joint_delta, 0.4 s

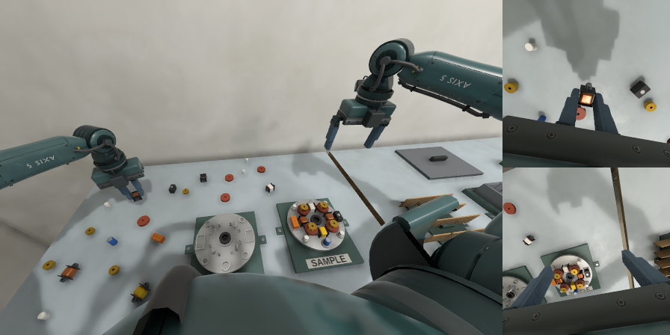R joints 141 81 -129 107 -80 98 -140, 380 -430 1023, 1 1 -100, -29 -96 -1, 110. L joints 90 31 -102 71 -86 78 -134, 565 204 863, 0 0 -100, 12 -99 0, 23. Torso joints 365. Base. Camera 107 -29 1298, 69 -26 -68, -35 -94 0

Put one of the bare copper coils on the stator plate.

L543520512700497529619493 B500500500
